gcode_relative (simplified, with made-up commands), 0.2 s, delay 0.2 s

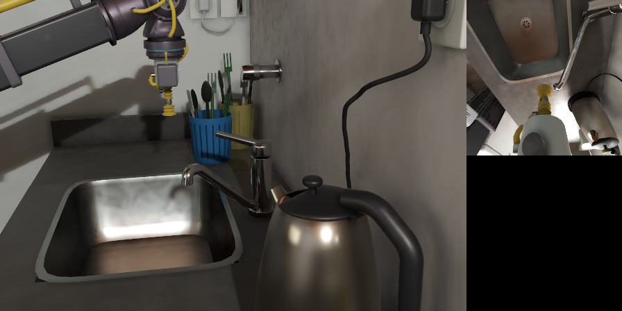R 225 -684 1144, 0 0 -100, 0 -100 0, 40. Camera -662 -665 1348, 94 -14 -31, -15 -99 -2

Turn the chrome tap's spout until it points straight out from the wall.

G91 G1 X-26.9 Y-21.8 Z-25.3
